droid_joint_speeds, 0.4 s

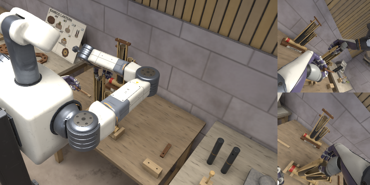R joints 89 2 -92 99 52 -93 97, 497 118 338, 0 0 -100, 100 0 0, 23, tips 15 28 125, 21 66 126, 4 66 125, -12 66 122, -28 68 109. L joints 25 81 -76 117 44 39 97, 384 195 289, 0 -100 -1, -100 0 0, 7, tips 14 -35 124, 21 -57 125, 4 -58 125, -12 -70 122, -28 -72 109. Torso joints 766. Base. Camera -249 -607 1133, 64 41 -65, 61 -79 10

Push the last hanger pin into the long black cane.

[0.00, 0.00, 0.00, -0.01, 0.00, 0.00, -0.01, 0.76, 0.000, 0.000, 0.000, 0.000, 0.000, 0.000, 0.000, 0.000, 0.000, 0.000, 0.000, 0.000, 0.000, 0.000, 0.000, 0.20, 0.10, 0.13, -0.44, -0.38, 0.26, 0.81, 1.00, 0.000, 0.000, 0.000, 0.000, 0.000, 0.000, 0.000, 0.000, 0.000, 0.000, 0.000, 0.000, 0.000, 0.000, 0.000, 0.000, 0.000, 0.000, 0.000]
